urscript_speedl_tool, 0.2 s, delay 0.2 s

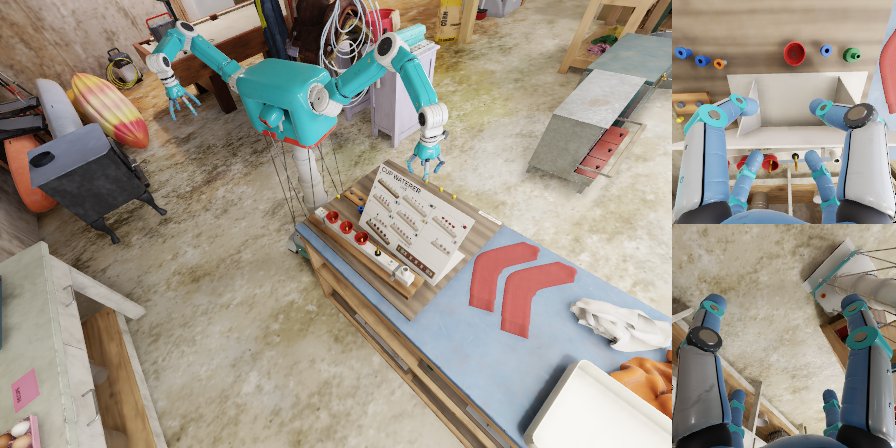R -809 612 1258, 0 100 -2, 81 -1 -58, 126, tips 0 -73 123, 72 0 123, 0 72 123, -72 0 123. L 224 717 783, -2 100 -1, 99 2 -13, 67, tips 0 40 123, 40 0 123, 0 -40 123, -40 0 123. Base. Camera 1849, -11 78 62, 99 14 0

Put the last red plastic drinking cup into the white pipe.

speedl(in_tool([0.000, 0.000, 0.000, 0.00, 0.00, 0.00]), a=5) # right
rq_move(0) # right
set_thumb([0.000, 0.000, 0.000]) # right
set_index([0.000, 0.000, 0.000]) # right
set_middle([0.000, 0.000, 0.000]) # right
set_ring([0.000, 0.000, 0.000]) # right
speedl(in_tool([0.041, 0.016, 0.230, 0.01, -0.01, -0.16]), a=5) # left
rq_move(119) # left
set_thumb([0.000, 0.000, 0.000]) # left
set_index([0.000, 0.000, 0.000]) # left
set_middle([0.000, 0.000, 0.000]) # left
set_ring([0.000, 0.000, 0.000]) # left
set_base([0.000, 0.000, 0.00])
